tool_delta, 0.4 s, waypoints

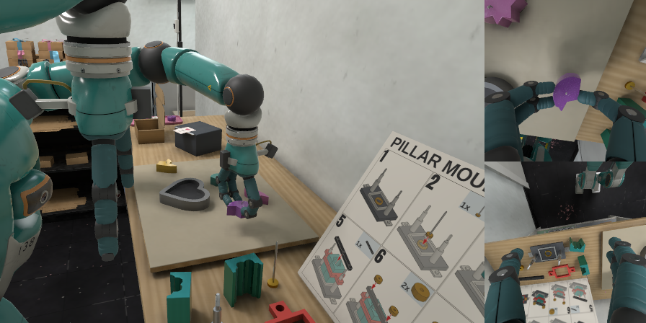R -135 208 358, 0 100 0, -24 0 97, 126, tips 0 -75 146, 12 74 147, -12 74 147. L 11 369 639, 1 100 0, 50 0 -87, 28, tips 0 25 129, 12 -21 131, -12 -21 130. Base. Camera 437, 2 38 92, 100 -5 0

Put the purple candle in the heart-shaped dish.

R500500499500500500500 L481416498500499584485t500495498i500505499m500504499
